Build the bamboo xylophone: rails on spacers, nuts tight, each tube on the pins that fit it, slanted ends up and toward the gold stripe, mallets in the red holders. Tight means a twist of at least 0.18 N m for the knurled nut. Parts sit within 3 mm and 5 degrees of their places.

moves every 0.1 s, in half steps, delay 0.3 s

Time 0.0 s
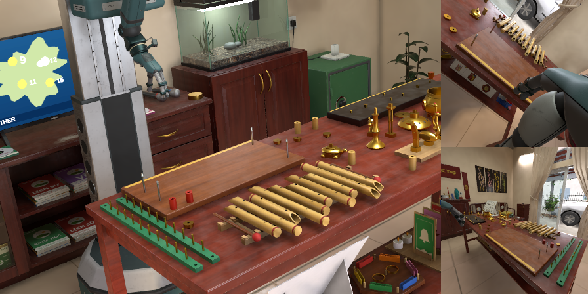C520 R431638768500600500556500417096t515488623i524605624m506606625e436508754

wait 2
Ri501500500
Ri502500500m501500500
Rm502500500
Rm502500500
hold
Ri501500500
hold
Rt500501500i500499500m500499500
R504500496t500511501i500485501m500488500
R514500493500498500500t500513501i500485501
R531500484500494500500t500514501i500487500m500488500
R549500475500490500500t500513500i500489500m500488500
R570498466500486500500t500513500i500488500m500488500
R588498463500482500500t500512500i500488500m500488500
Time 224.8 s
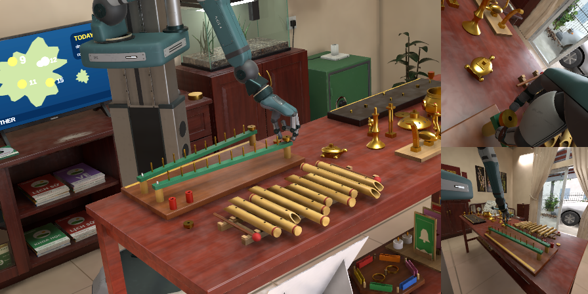C520 R536666706500600500589500454017t514524624i518570625m507544570e473535735

Rt499510499i501491498
Rt507511499i495489498
Rt509511499i493489497
Rt510506500i495493498
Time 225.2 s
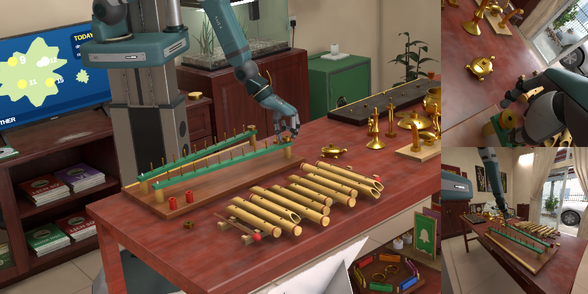C520 R536666706500600500589500454004t499534624i531561625m507544570e473535735

Rt510506499i495493497
Rt511506498i495493497
Rt511507498i493493497
Rt512507497i493493497
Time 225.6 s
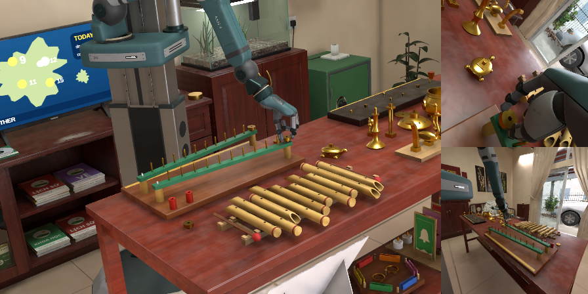C520 R536666706500600500589500454002t503535624i528559625m507544570e472535735

Rt512508497i493492497
Rt512510497i494491497
Rt510511497i495490497
Rt509512497
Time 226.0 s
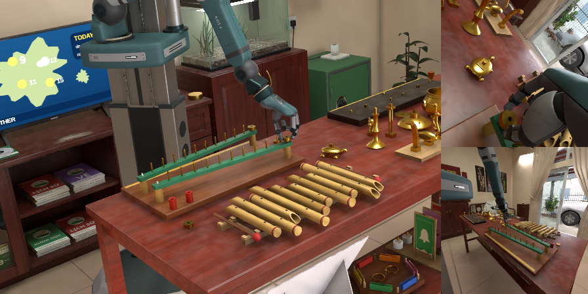C520 R536666706500600500589500454008t509530624i521564625m507544570e473535735

Rt504498500i498502500
Rt502495500i499505500
Rt500495500
Rt494497500i505503500
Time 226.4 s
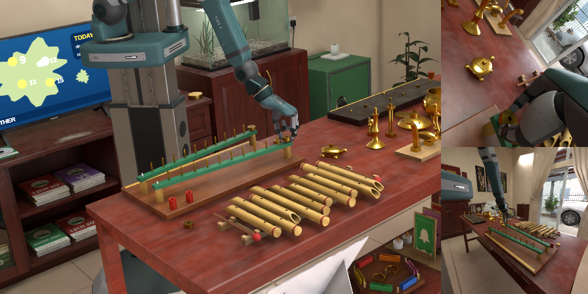C520 R536666706500600500589500454010t516529624i515565625m507544570e473535735

Rt487502500i512498500
Rt484506500i516494500
Rt487509499i512492499
Rt495509499i504492499
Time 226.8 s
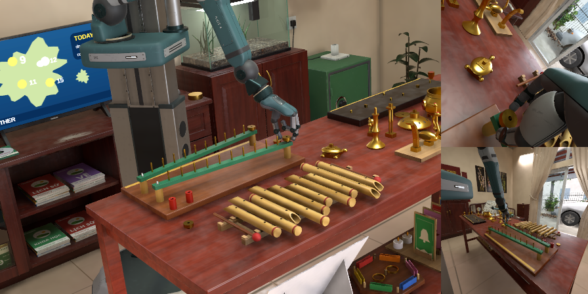C520 R536666706500600500589500454017t511525624i520570626m507544570e473535735

Rt504511499i497490498
Rt509512499i493488497
Rt510507500i494491498
Rt510507499
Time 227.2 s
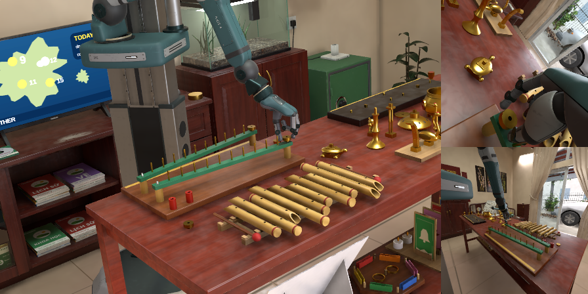C520 R536666706500600500589500454002t500535624i530560625m507544570e473535735

Rt510507498i495493497
Rt511507498i494493497
Rt512507497i493493496
Rt513508497i493492496
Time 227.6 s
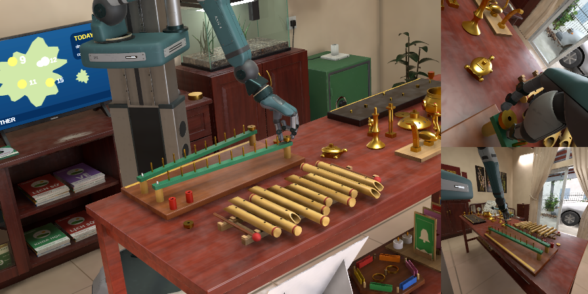C520 R536666706500600500589500453003t502534624i528560626m507544570e472535735

Rt513509497i494491497
Rt512511497i495489497
Ri497489497
Rt505500500i497500500
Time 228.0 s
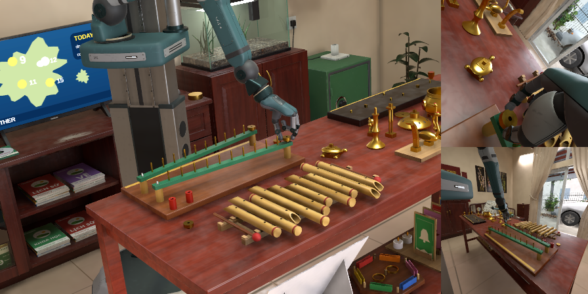C520 R536666706500600500589500454010t510529624i520565625m507544570e473535735

Rt503497500i498503500
Rt502496500i499504500
Rt497497499i502503499
Rt489499499i509500499
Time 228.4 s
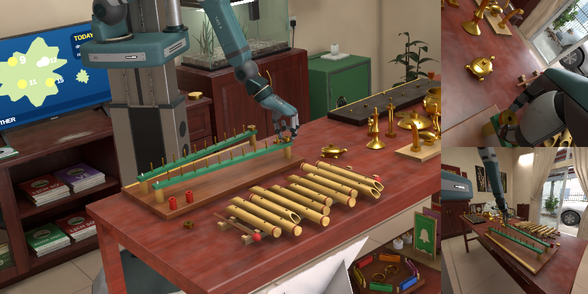C520 R536666706500600500589500454013t516527624i515567626m507544570e473535735

Rt484504500i514496500
Rt485507500i515493500
Rt492509500i508492500
Rt501511500i499490499
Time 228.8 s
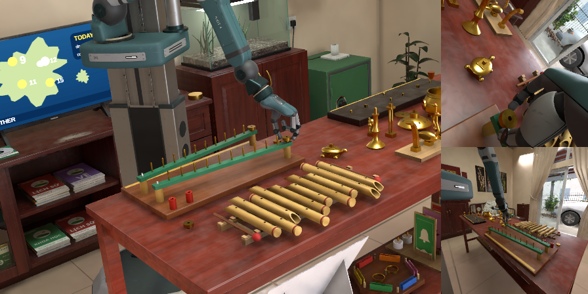C520 R536666706500600500589500454016t507526624i524568625m507544570e473535735

Rt508512499i494488498
Rt509511499i493489497
Rt510507499i495492497
Rt510506499i494492497
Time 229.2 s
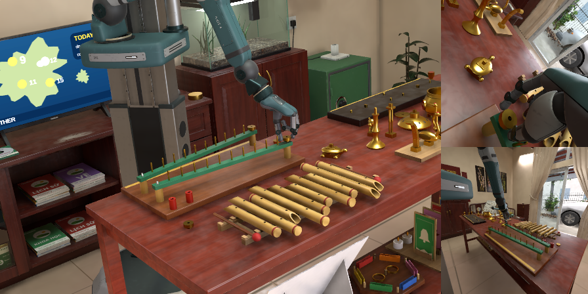C520 R536666706500600500589500454002t501535624i530560625m507544570e473535735

Rt511507498
Rt512507498i493492497
Rt513508497i493492496
Rt513509497i493491496
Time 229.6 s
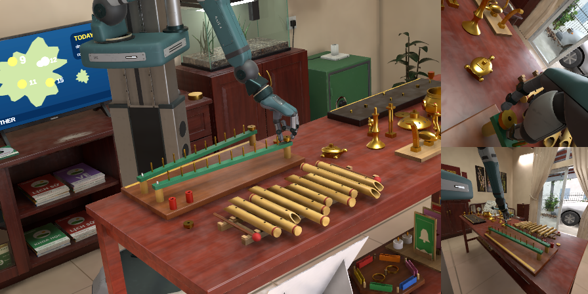C520 R536666706500600500589500454004t503533624i527561626m507544570e473535735

Rt512511496i494490496
Rt511512496
Ri498488497
Rt504498500i498502500
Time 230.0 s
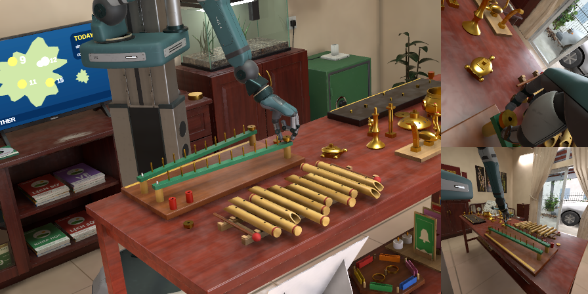C520 R536666706500600500589500454010t510529624i520565626m507544570e473535735

Rt502496500i499504500
Rt499496500i501504500
Rt493498500i507501500
Rt486503500i513497500
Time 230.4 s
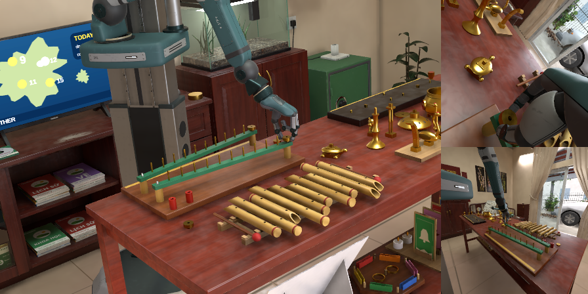C520 R536666706500600500589500454013t517527624i515567626m507544570e473535735

Rt483507500i515493500
Rt488509499i510492499
Rt497509500i502491499
Rt506511499i496490498
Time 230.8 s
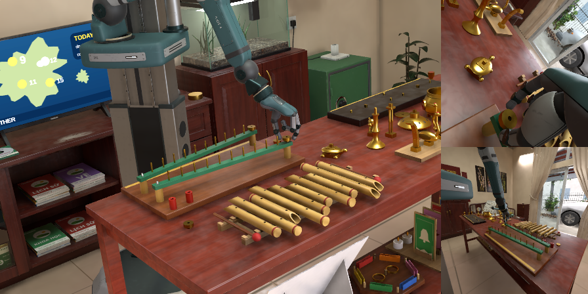C520 R536666706500600500589500454013t504527624i528567626m507544570e473535735

Rt509512499i493489497
Rt510507499i494492497
R500500500t510506499
Rt511506498i495493497
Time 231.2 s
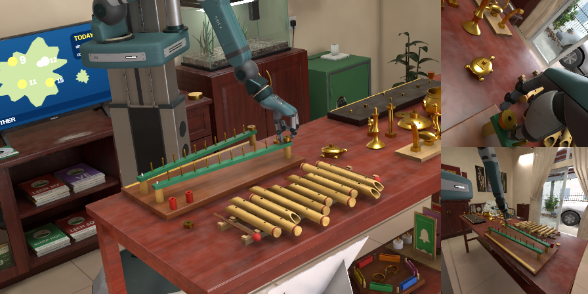C520 R536666706500600500589500454001t501536624i529559625m507544570e473535735

Rt511507498i494493497
Rt512508498i494493497
Rt512509497i493492497
Rt512510497i494491497
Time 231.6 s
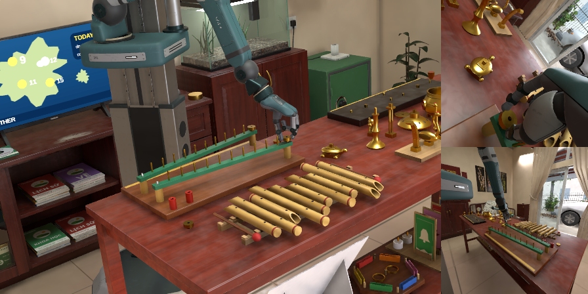C520 R536666706500600500589500454004t504533624i527561625m507544570e473535735

Rt511511496i495490496
Ri498489497
Rt504499499i498502500
Rt502496500i498505500
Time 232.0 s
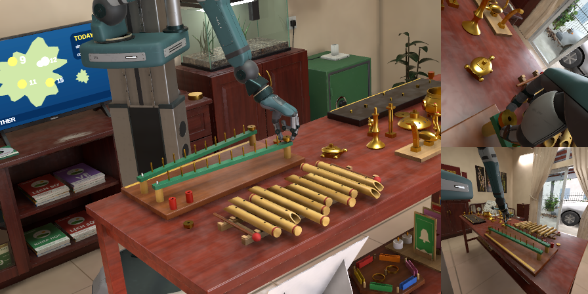C520 R536666706500600500589500454010t513529624i517565625m507544570e473535735

Rt501495500
Rt496497500i503503500
Rt489500500i511499500
Rt484505500i516495500
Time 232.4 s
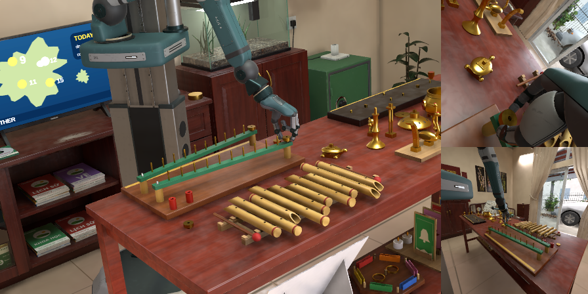C520 R536666706500600500589500454015t517526624i515569625m507544570e473535735

Rt485508500i514493500
Rt494509499i506492499
Rt503511499i498490498
Rt509512499i493488497
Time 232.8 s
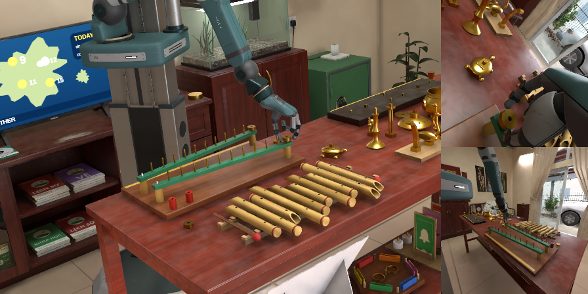C520 R536666706500600500589500454011t501529624i530566626m507544570e473535735

Rt510507500
Ri495493498
Rt510506499i495493498
Rt511507498i494493497
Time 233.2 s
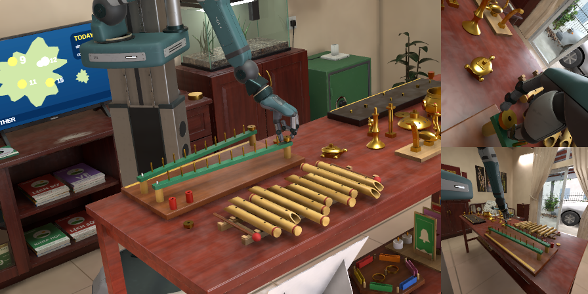C520 R536666706500600500589500454001t502535624i529559625m507544570e473535735

Rt511507498i493493497
Rt512508497i493492496
Rt512509497i493491497
Rt512511496
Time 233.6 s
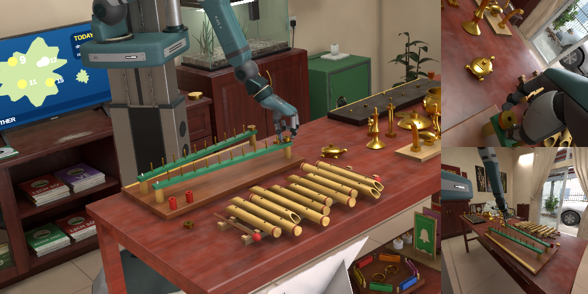C520 R536666706500600500589500454006t505532624i525562625m507544570e473535735

Ri497489497
Rt505500500i497501500
Rt503497500i498503500
Rt502496500i498505500
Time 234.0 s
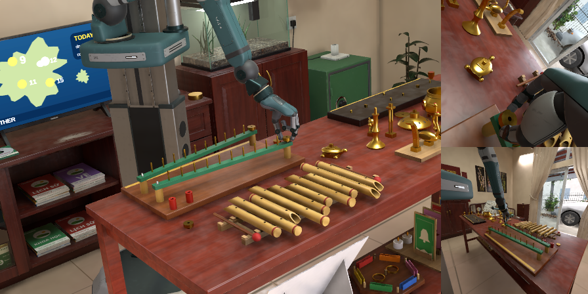C520 R536666706500600500589500454010t514529624i517565626m507544570e473535735

Rt498496499i501503499
Rt491499499i508501499
Rt485503500i514497500
Rt484507500i515493500
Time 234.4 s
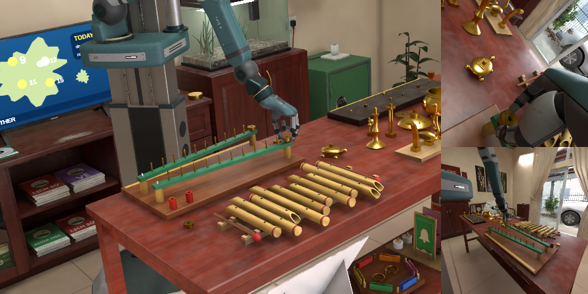C520 R536666706500600500589500454016t516525624i515569625m507544570e473535735

Rt490509500i509492500
Rt500510500i501491499
Rt507512499i495489498
Rt510511499i494488497
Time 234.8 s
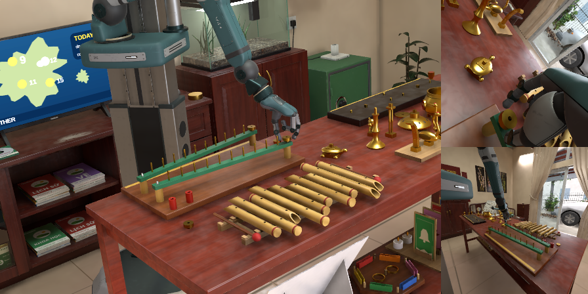C520 R536666706500600500589500454011t500529624i530565625m507544570e473535735

Rt510507499i495492497
Rt510506499i494493497
Rt511506499
Rt511507498i493493497
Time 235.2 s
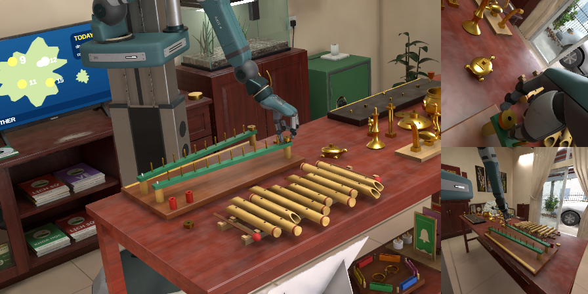C520 R536666706500600500589500453001t502535624i529559625m507544570e472535735

Rt512508497i493492496
Rt513509497i493492497
Rt512510497i494490497
R498500500t511512497
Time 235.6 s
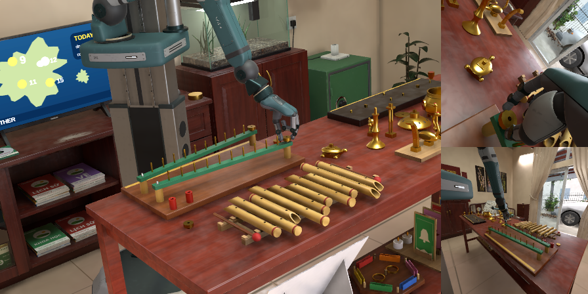C520 R536666706500600500589500454007t506531624i523563625m507544570e473535735

Ri498489497
Rt505499499i498501499
Rt503496499i498504499
Rt501496499
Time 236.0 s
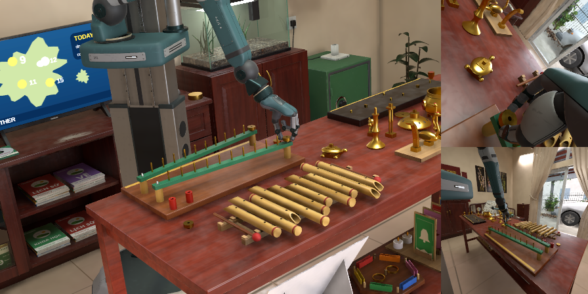C520 R536666706500600500589500454011t514529624i517566626m507544570e473535735

Rt494497500i505502500
Rt487501500i512499500
Rt483506500i515494500
Rt487508500i512492500
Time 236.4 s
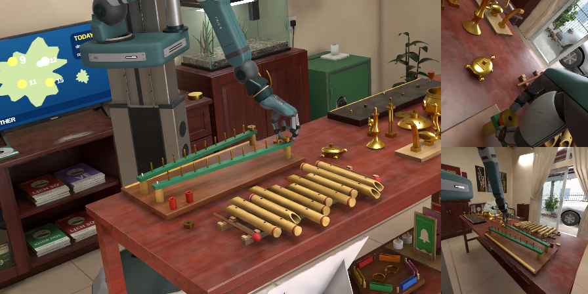C520 R536666706500600500589500454016t517525624i515569625m507544570e473535735

Rt496509500i505491500
Rt505511499i497490498
Rt509512499i493488497
Rt510507500i494491498
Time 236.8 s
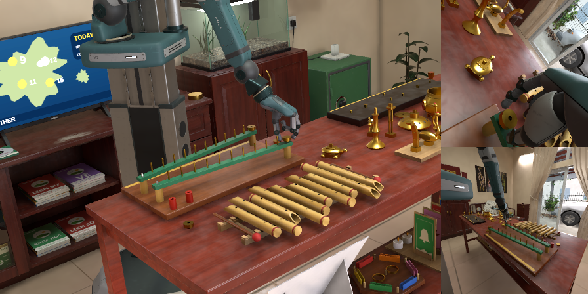C520 R536666706500600500589500454006t499532624i532562625m507544570e473535735

Rt510507499i495492497
Ri494492497
Rt511507498i494492497
Rt512507497i493492496
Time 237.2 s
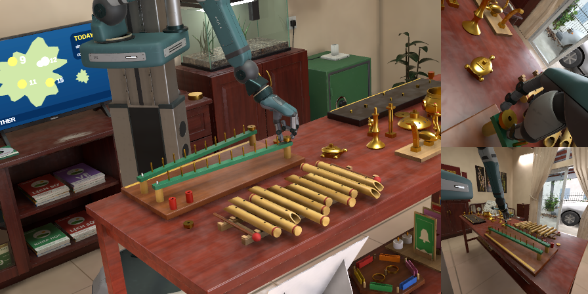C520 R536666706500600500589500453003t502534624i529560626m507544570e473535735

Rt513508497i493492496
Rt513509497i493491496
Rt512511497i494489497
hold
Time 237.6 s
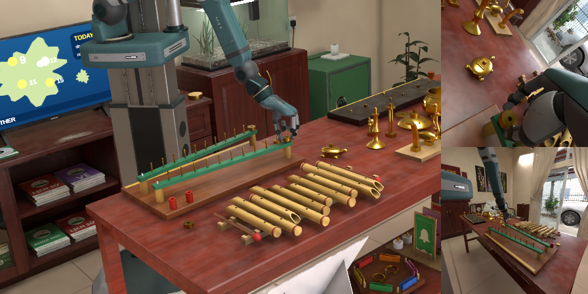C520 R536666706500600500589500454008t507531624i523564625m507544570e473535735

Rt505500500i497500500
Rt502497499i498503499
Rt501496499i499504499
Rt497497500i503503500
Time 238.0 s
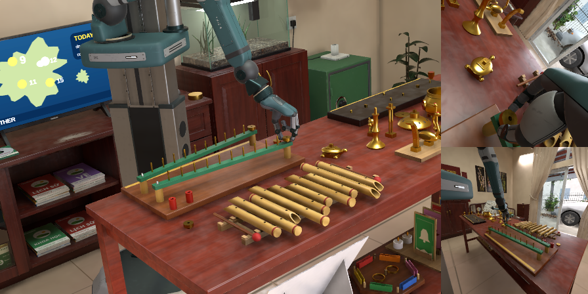C520 R536666706500600500589500454011t516529624i516566626m507544570e473535735

Rt490500500i510500500
Rt484504500i515495500
Rt484508500i514492500
R500500500t492509500i507492500
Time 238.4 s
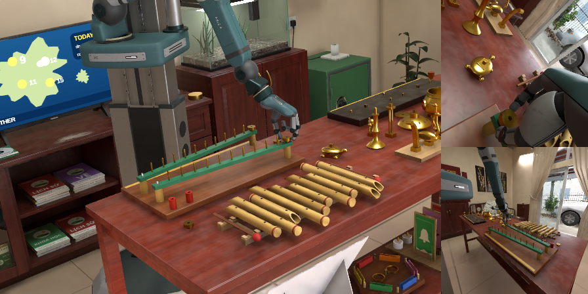C520 R536666706500600500589500454017t513525624i519570625m507544570e473535735

Rt501510500i499490499
Rt508512498i494488497
Rt509511498i493489497
Rt510506499i495493497
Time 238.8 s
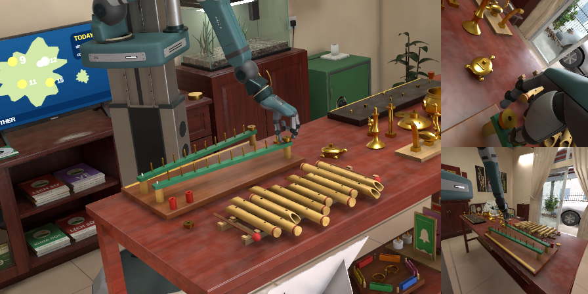C520 R536666706500600500589500454003t500534624i531560625m507544570e473535735

Ri495493497
Rt511506499i494493497
Rt511507498i493493497
Rt512508497i493492497
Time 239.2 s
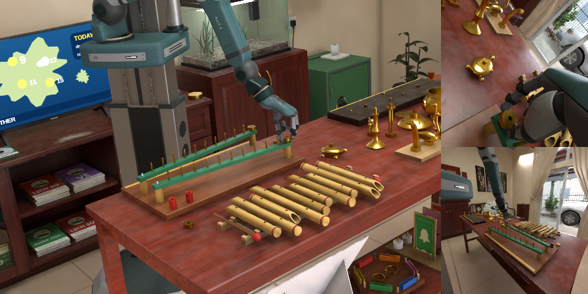C520 R536666706500600500589500454003t502534624i528560625m507544570e473535735

Rt512509497i493491497
Rt511510496i494490496
Rt510512496
Ri499489497
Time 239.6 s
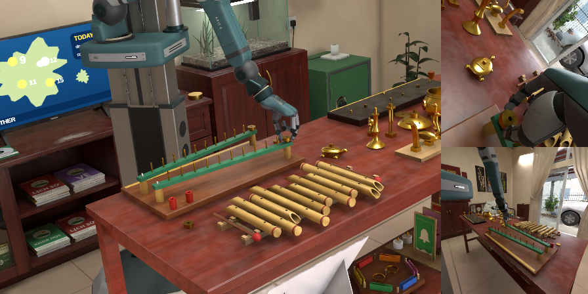C520 R536666706500600500589500454009t509530624i520564626m507544570e473535735

Rt503498500i499503500
Rt501495500i499505500
Rt499495500i500505500
Rt493497500i507502500
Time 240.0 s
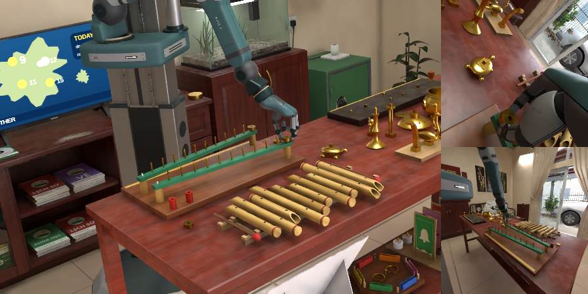C520 R536666706500600500589500454011t516529624i515566625m507544570e473535735

Rt486502500i513497500
Rt484507500i516493500
Rt489509500i511492500
Rt498510499i503491499
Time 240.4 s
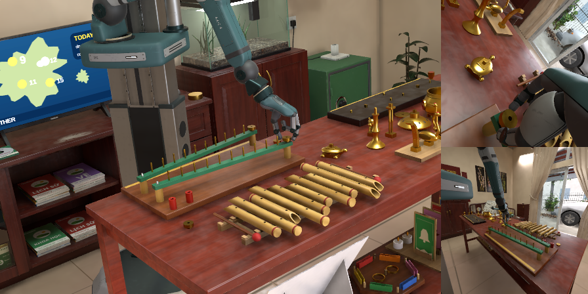C520 R536666706500600500589500454017t509525624i522569625m507544570e473535735

Rt505511499i495489498
Rt509512499i493488497
Rt509507500i494492498
Rt510506499i495493497
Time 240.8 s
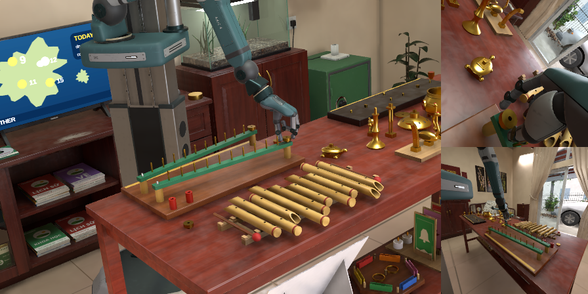C520 R536666706500600500589500454001t501535624i530559625m507544570e473535735

Rt510506499i494493497
Rt511506498i494493497
Rt512507497i493493496
Rt512508496i493492496
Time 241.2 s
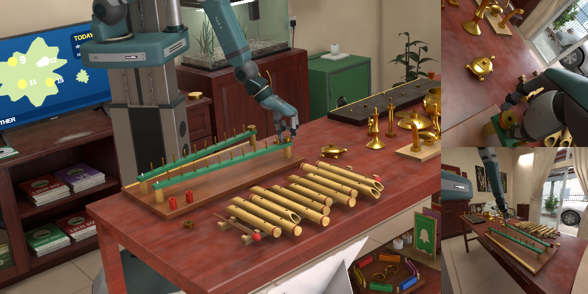C520 R536666706500600500589500454003t503534624i527560625m507544570e473535735

Rt512510496i494491496
Rt511511497i495489497
hold
Rt504499500i498501500
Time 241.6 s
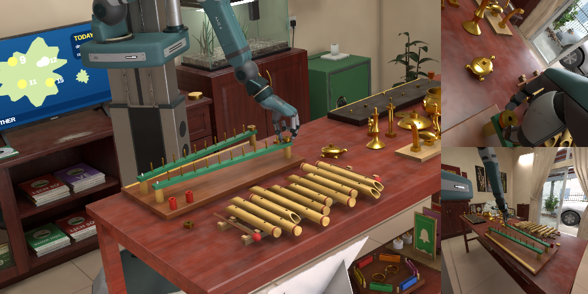C520 R536666706500600500589500454009t509530624i520564625m507544570e473535735

Rt502496500i499504500
Rt501496500i499504500
Rt496497500i504503500
Rt489500500i511499500
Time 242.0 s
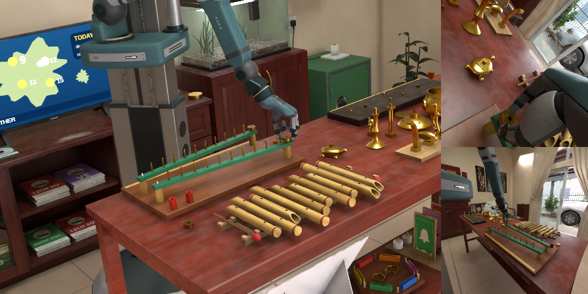C520 R536666706500600500589500454013t516527624i515567625m507544570e473535735

Rt483505500i515495500
Rt485508500i513492500
Rt494509499i506492499
Rt503511499i498490498
